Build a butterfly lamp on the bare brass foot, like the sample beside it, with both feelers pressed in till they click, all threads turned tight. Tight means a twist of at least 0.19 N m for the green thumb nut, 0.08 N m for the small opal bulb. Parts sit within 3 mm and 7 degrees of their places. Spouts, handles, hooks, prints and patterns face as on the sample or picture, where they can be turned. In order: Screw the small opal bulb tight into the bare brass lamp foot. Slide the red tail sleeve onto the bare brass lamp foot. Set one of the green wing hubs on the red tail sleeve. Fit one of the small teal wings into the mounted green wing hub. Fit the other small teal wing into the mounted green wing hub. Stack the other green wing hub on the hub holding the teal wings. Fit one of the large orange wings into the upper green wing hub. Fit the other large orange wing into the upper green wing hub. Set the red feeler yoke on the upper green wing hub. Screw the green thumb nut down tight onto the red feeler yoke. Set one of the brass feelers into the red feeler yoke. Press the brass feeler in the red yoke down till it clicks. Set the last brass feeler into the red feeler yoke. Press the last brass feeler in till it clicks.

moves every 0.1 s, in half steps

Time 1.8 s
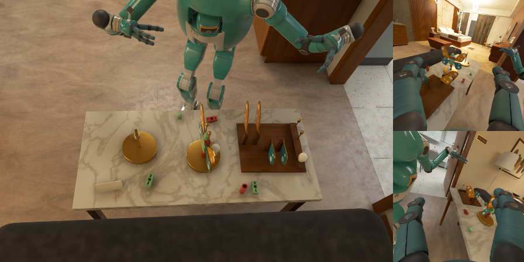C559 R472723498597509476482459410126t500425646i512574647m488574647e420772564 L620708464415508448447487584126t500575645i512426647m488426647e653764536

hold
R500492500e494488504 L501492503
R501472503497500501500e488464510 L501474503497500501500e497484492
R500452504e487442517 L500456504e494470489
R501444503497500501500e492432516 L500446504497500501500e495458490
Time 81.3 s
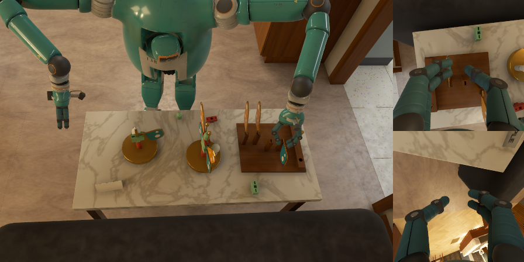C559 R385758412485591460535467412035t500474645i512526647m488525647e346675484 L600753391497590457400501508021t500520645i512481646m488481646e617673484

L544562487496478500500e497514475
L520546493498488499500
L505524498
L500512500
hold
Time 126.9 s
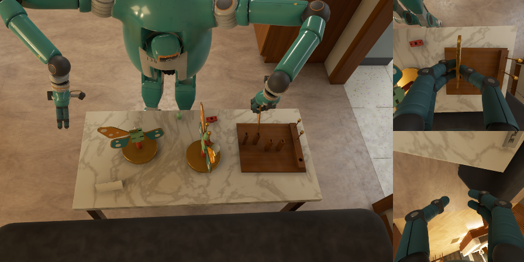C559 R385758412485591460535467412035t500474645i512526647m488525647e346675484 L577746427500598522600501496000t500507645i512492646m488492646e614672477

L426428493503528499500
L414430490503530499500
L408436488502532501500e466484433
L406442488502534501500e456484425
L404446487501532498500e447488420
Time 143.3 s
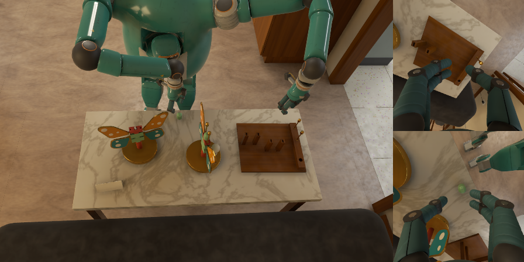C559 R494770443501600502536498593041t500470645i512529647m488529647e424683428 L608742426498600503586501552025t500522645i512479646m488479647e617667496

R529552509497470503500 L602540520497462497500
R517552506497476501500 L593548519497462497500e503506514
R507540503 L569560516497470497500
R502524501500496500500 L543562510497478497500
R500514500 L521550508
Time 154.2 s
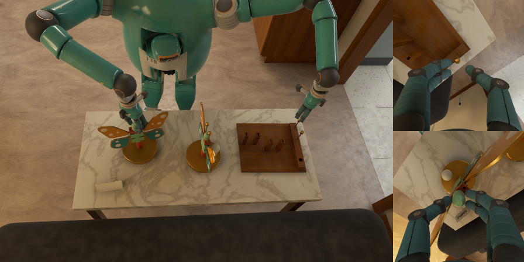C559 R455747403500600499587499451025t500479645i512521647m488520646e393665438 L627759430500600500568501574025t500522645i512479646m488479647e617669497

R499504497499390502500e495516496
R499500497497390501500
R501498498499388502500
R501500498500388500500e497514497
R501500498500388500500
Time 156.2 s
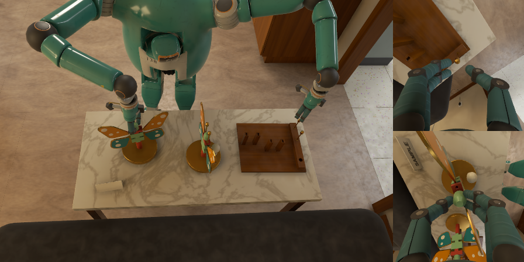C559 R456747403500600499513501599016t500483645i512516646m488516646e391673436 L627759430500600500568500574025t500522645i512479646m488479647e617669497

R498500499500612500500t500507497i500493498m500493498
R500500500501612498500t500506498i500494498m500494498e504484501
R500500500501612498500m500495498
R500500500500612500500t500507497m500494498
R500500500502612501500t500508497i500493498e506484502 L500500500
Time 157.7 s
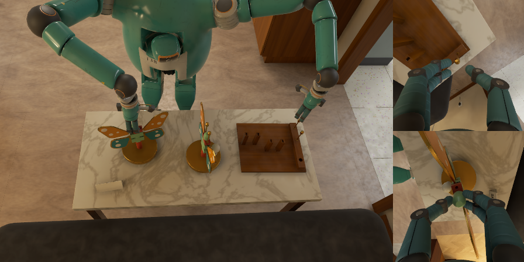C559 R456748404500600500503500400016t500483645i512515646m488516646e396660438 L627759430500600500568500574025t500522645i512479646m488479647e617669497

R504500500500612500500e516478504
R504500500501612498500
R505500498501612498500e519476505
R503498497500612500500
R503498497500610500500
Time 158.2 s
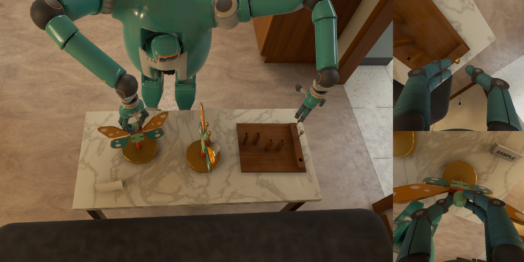C559 R456748404499600500411499455016t500483645i512516647m488516646e400654440 L627759430500600500568500574025t500522645i512479646m488479647e617669497

R503500497501604498500t500507497i500495498m500494498
R503500497501568498500t500502499i500498499m500498499e516484504
R503500499500520500500t500499500i500501500m500501500
R503500499500462500500t500497500i500501500m500502500
R502500501500414500500t500496500i500502500m500503500
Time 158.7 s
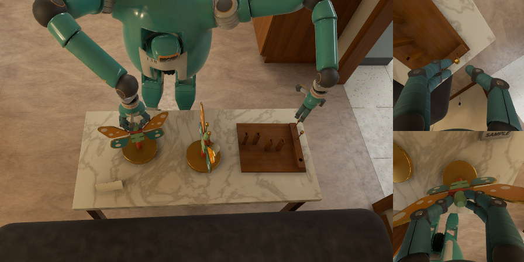C559 R456748403500600500403500474020t500481645i512518647m488519647e403652440 L627759430500600500568500574025t500522645i512479646m488479647e617669497

R500500500498392499500t500497500e479522494
R499500502498388499500
R497500503499388502500i500501500
R497500503499388502500e484520496
R497500501499388502500i500502500
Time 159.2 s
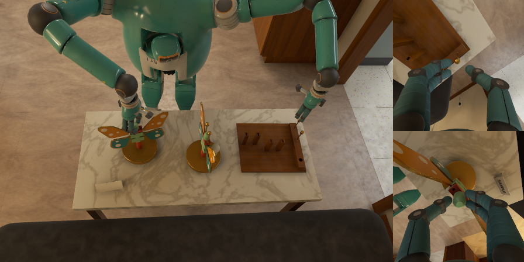C559 R456747404500600499473499404024t500479645i512520647m488521647e397658438 L627759430500600500568500574025t500522645i512479646m488479647e617669497

R498500499500388500500t500499501
R496502500500390500500e488520498
R496500499500390500500
R498498499497388501500
R498504499499388502500e491518495
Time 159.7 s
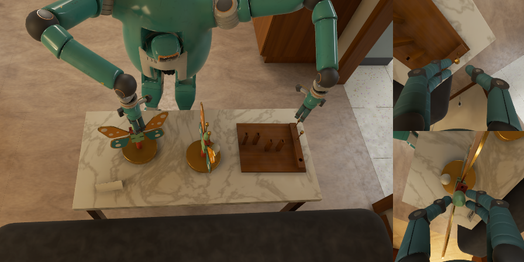C559 R455748404500600499569499427026t500478646i512521647m488521647e394664438 L627759430500600500568500574025t500522645i512479646m488479647e617669497

R499500497499388502500
R499500497500390500500e494514498
R501498498500390500500
R500500500500388500500
R500504500499388502500e495516496
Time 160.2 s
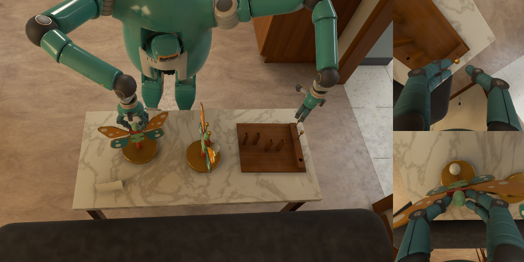C559 R455748403500600500598500521026t500478646i512521647m488521647e392668437 L627759430500600500568500574025t500522645i512479646m488479647e617669497

R499500497497390501500
R501498498498390499500e496510499
R501500498500388500500
R501500498500388500500
R503502499499388502500e499512497
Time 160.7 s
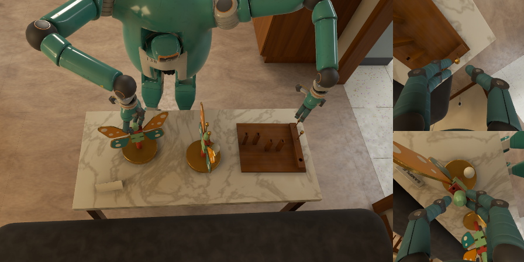C559 R455748403500600500533500595026t500478646i512521647m488521647e391672436 L627759430500600500568500574025t500522645i512479646m488479647e617669497

R503500499499388502500
R502500501500396500500t500505500i500495500m500496500
R501502503500432500500t500506500m500495500e498504499
R500500500498478499500t500506500i500494500m500495500
R500498500500538500500t500502499i500499499m500499499
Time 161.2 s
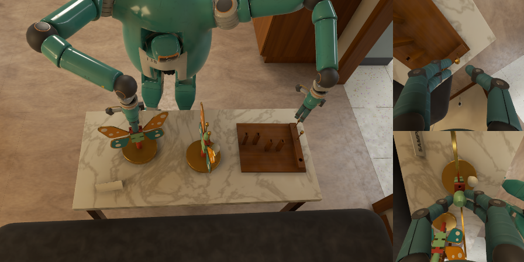C559 R456748403500600500473500596018t500482646i512518647m488518647e390674436 L627759430500600500568500574025t500522645i512479646m488479647e617669497

R498500499500586500500t500506497i500496498m500496498
R500500500500608500500t500509496i500493497m500493497e504486501
R500500500500612500500t500507497i500495498m500494498
R500498500501612498500i500494499
R500498500501612498500t500507497i500494498e503484503
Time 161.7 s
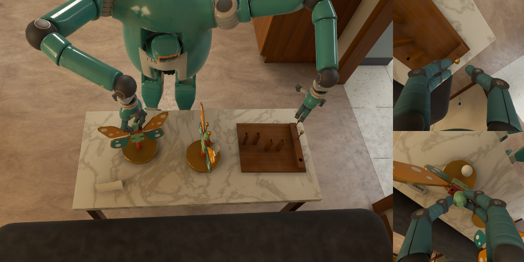C559 R455748403500600499560501580016t500483645i512517646m488517646e391671436 L627759430500600500568500574025t500522645i512479646m488479647e617669497

R500498500501612498500t500509497i500493498m500494498
R500498500500612500500m500493498
R502498501500612500500t500510496i500492497e507484503
R502498501500612500500m500493498
R502498501501612498500e507480503
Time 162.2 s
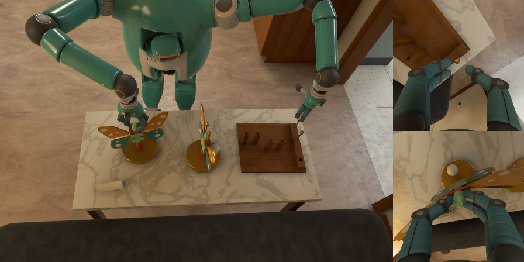C559 R455748403500600499598500479016t500483645i512516646m488516646e392667437 L627759430500600500568500574025t500522645i512479646m488479647e617669497

R502498501501610498500
R503498499501610498500
R503498499500612500500e511480504
R504498500500612500500
R504498500501612498500
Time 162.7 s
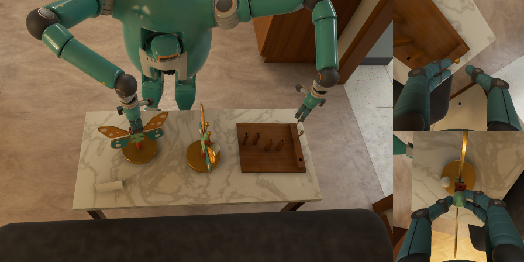C559 R455748404500600499533500406016t500483645i512516646m488516646e394662438 L627759430500600500568500574025t500522645i512479646m488479647e617669497

R503498499501612498500e512480502
R503498499501612498500
R505498498500612500500e518476505
R505498498500612500500
R503498497501612498500e519476505
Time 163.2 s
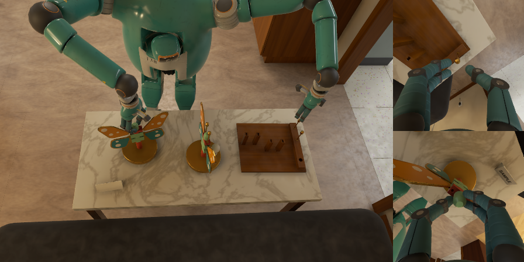C559 R456748404500600499436499423016t500483645i512516646m488516646e398657439 L627759430500600500568500574025t500522645i512479646m488479647e617669497

R503498497501612498500
R503498497501612498500
R503498497501604498500t500508497i500495498m500495498e519478505
R503498497500568500500t500503499i500498499m500498499
R503498499500528500500t500499500i500501500m500501500
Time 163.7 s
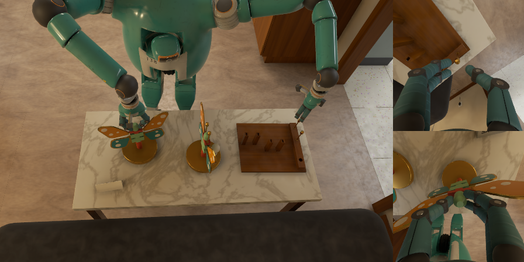C559 R456748403500600500400500492016t500484645i512517646m488517646e403652440 L627759430500600500568500574025t500522645i512479646m488479647e617669497

R503498499t500497500i500501500m500501500
Rt500496500i500502500m500502500
R501500498500500500500
R500500500
R500500500500492500500
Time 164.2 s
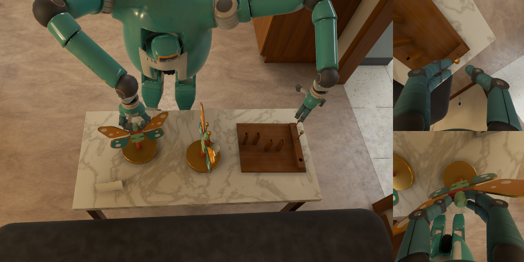C559 R456748403500600499400500495024t500479645i512520646m488521647e403652440 L627759430500600500568500574025t500522645i512479646m488479647e617669497

R499500502500454500500
R499500502499414502500
R499502502499394502500e482520495
R497500501500388500500
R497500501500388500500e482520495
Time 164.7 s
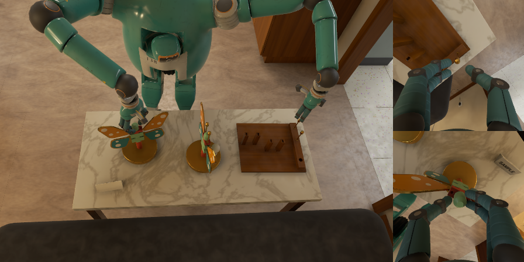C559 R456748404500600500437500423024t500479645i512520646m488521646e399656439 L627759430500600500568500574025t500522645i512479646m488479647e617669497

R497502501500390500500
R497500501497388501500t500499500
R497498501497388501500i500501500e487516499
R497500501499388502500
R498500499500390500500
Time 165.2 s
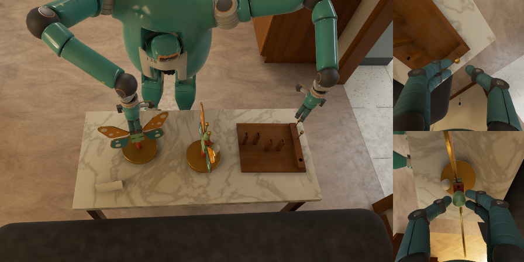C559 R456748404500600499534499406025t500478645i512520646m488520646e395662438 L627759430500600500568500574025t500522645i512479646m488479647e617669497

R498504499500390500500m500501500e491518496
R499500497499388502500
R501498498499388502500
R498500499500390500500e493516497
R499500497500390500500
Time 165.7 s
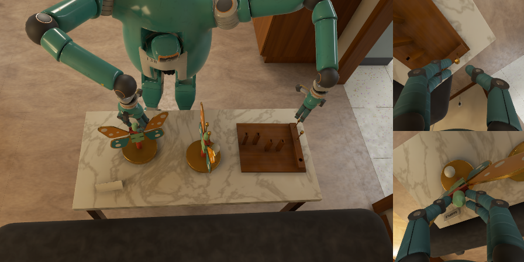C559 R455748403500600500598500480026t500478645i512521646m488521647e392667437 L627759430500600500568500574025t500522645i512479646m488479647e617669497

R499500497500388500500
R501500498500388500500e494514498
R501500498497388501500
R501500498497388501500e499510497
R500500500500390500500
